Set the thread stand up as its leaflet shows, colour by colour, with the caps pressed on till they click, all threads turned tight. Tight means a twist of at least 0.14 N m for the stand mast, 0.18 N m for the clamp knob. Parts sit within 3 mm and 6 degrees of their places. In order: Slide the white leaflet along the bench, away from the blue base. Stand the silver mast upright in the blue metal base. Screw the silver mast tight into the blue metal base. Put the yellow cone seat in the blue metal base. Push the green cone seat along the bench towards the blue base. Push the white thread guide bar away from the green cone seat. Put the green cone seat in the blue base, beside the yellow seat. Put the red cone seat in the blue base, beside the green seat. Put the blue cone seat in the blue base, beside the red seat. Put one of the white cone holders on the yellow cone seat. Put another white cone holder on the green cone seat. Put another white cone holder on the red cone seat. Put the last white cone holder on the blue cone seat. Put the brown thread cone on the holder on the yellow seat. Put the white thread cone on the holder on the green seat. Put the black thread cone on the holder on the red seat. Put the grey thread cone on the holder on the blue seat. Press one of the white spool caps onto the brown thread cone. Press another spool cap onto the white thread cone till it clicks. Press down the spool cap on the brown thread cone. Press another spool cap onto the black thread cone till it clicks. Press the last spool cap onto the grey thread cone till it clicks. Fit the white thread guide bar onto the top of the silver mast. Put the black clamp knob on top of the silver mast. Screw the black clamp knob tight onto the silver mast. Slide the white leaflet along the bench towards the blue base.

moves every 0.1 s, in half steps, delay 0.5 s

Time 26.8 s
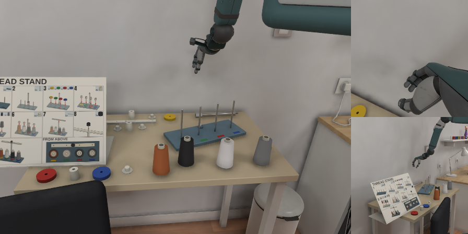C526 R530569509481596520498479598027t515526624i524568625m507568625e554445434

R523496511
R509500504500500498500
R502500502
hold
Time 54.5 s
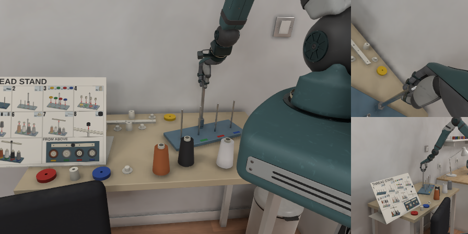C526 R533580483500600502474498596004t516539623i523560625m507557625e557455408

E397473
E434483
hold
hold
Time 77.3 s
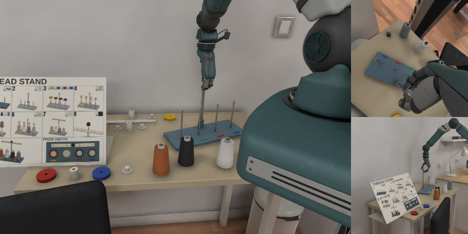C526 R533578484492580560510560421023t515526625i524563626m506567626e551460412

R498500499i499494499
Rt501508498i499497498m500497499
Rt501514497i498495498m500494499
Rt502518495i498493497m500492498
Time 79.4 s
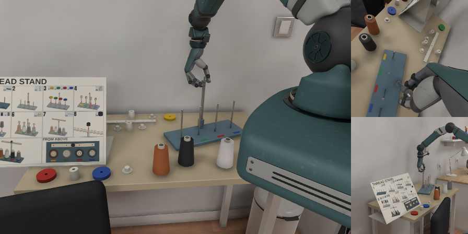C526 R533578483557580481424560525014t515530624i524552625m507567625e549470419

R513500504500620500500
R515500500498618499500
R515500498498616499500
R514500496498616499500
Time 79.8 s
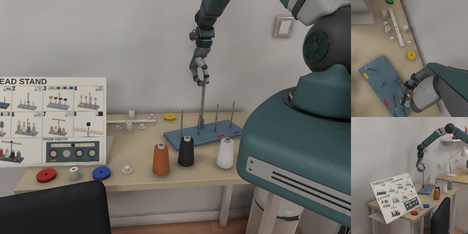C526 R532578484524580445468560573014t515530624i524552625m507567625e552471421

R513500491500616500500
R511500491498614499500
R508500488498610499500
R506500487498610499500
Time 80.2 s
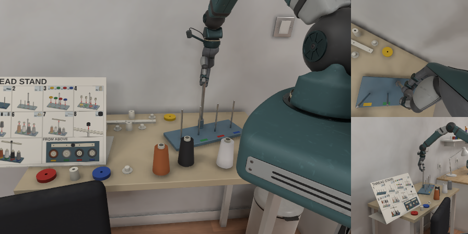C526 R532578484476580445532560573014t515530624i524552625m507567625e556468419

R504500487498608499500i499496499m499490497
R501500488498606499500
R500502487498606499500
R496502486500606500500
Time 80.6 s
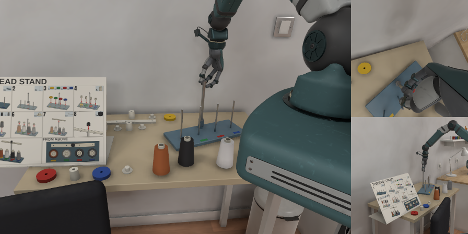C526 R533578484444580478574560529014t515530624i524552625m507567625e557463416

R493500488500604500500
R493500490500588500500
R492502491500568500500t501513496i499497498m500491497
R493502494500542500500t500505499i499499499m500496499
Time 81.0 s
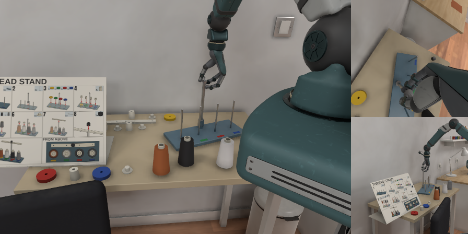C526 R533578484444580522574560470014t515530624i524552625m506567625e556460413

Rt500499500i500501500m500501500
Rt500497500i500503500m500503500
Rt500496500i500505500m500505500
Rt500494500i501515500m500506500
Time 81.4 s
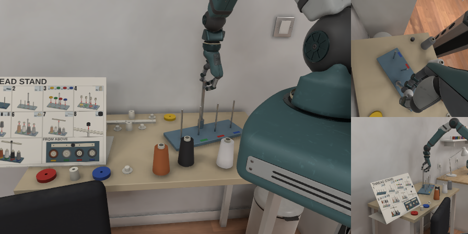C526 R533578484468580551543560433014t515530624i524552625m506567625e553459412

Rt500497500i501517500m500501500
Rt500499500i500517500m500497500
R502500501i499506500
R504500501500484500500i499499500
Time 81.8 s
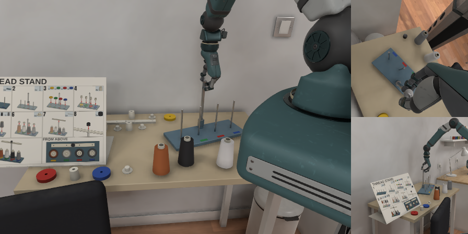C526 R533578484472580553538560430020t515527624i524555625m506569625e553460412

R505500504500462500500
R505500504500434500500i500497500
R507500506500412500500
R504500507500398500500
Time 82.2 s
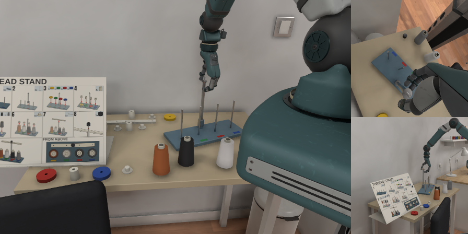C526 R533578483472580553538560430032t515524624i525573625m506569625e553460411

R504500507500396500500
R502500509500394500500
R499498510500394500500
R500500508500392500500
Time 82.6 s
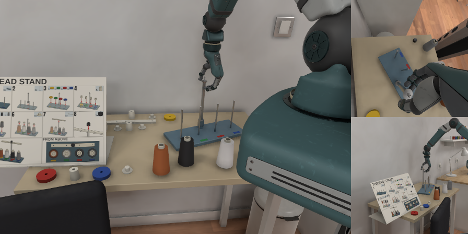C526 R533578484452580537563560451029t515524624i524569625m506569625e555460412

R498500508500392500500
R496500507500390500500
R494500507500388500500
R492500506500388500500
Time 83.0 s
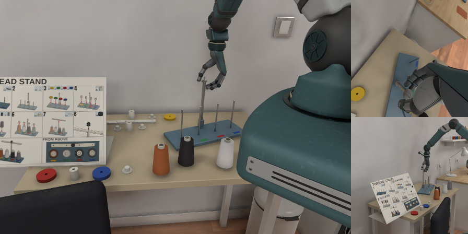C526 R533578484440580494580560507029t515524624i524569625m506569625e557462415

R491500503502386501500
R489500501502384501500
R490500499500384500500
R490500499500384500500
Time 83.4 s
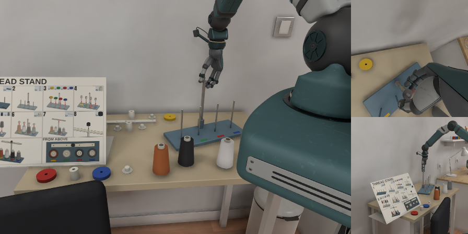C526 R533578484461580454552561560029t515524624i524569625m506569625e557466418

R490500497500382500500
R491498495500382500500
R494498492500382500500
R495500490500382500500
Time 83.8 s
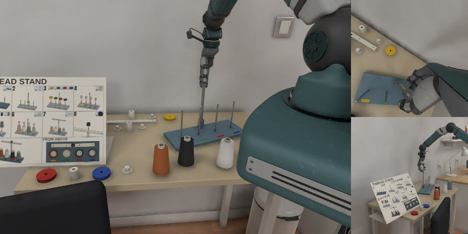C526 R533578484506580440492560579029t515524624i524569625m506569625e554470421

R497500491500382500500
R499500489500384500500
R501500490500384500500
R503500490500386500500
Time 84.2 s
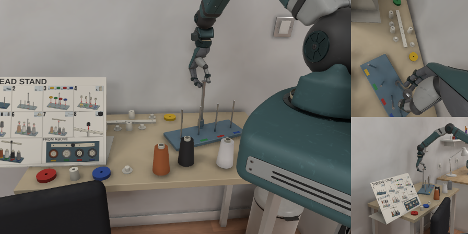C526 R533578484548580464436560547029t515524624i524569625m506569625e550471420

R505500491498386499500
R506500493498388499500
R508500494500390500500
R508500494500392500500
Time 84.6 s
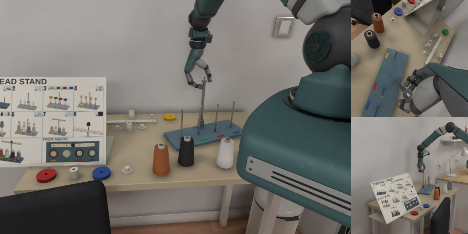C526 R533578484559580512422560485029t515524624i524569625m506569625e548468417

R507500496500394500500t500503500i500498500m500498500
R506498500500410500500t500503499i499500500m500499500
R506500500500430500500t500502500i500499500m500498500
R504500499500458500500t500503499
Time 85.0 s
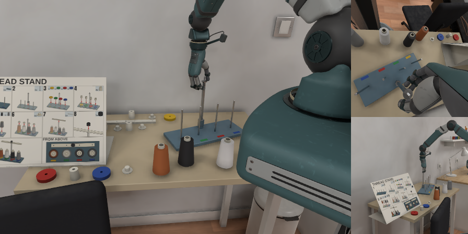C526 R533578484533580550456560433029t515524624i524569625m506569625e549464414

Rt501509498i499496499m500496499
Rt501514496i499494499m500494498
Rt501513497
R500500500t500510498
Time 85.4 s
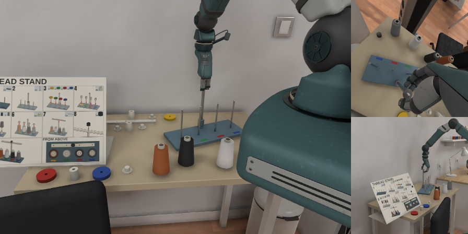C526 R533578483497580560504560420026t515527624i524568625m506567625e551461412

Rt500509498
R500500500500500500500t500508498i500501500m500496499
Rt501512497i500498500m499494498
R500500500500502500500
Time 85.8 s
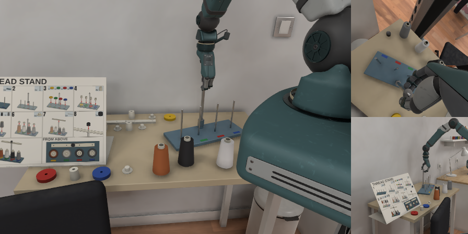C526 R533578484492580560510560421020t516530624i523563624m507566625e551460412

R498500499500518500500t501514496i500496499m499492497
R498500499500540500500t501514496i499495499m500493498
R496502499500568500500
R494502500500590500500
R493502502500604500500
R493502504502610501500
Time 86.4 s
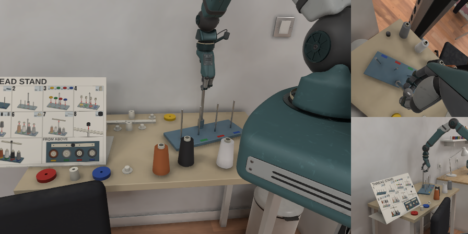C526 R533578484495580560507560420017t516531624i524563624m506564624e551461412

R494502507502612501500
R496502507500612500500
R495502509500614500500
R497502510500616500500
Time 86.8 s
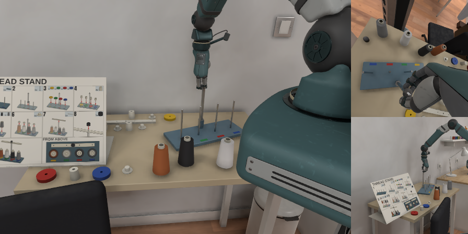C526 R533578484529580552462560429017t515531624i523563625m505563624e549463414

R501502511502616501500
R503502511502616501500
R505502510500618500500
R506502508500620500500
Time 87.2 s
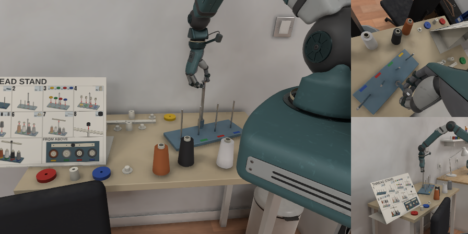C526 R533578484558580516424560477017t515531624i523563625m505563624e548468417

R508502509500618500500
R509502505500618500500i499495498m501496499
R509502505500618500500
R512502503500618500500
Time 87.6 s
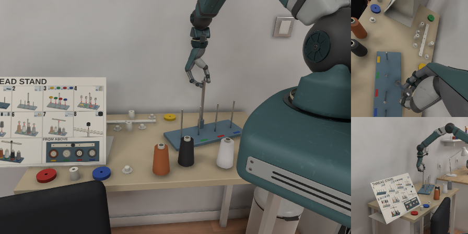C526 R533578484552580469431560540017t515531624i524563625m506563624e550471420

R510500501500616500500
R509500498500616500500
R509502497500616500500
R507502496500614500500
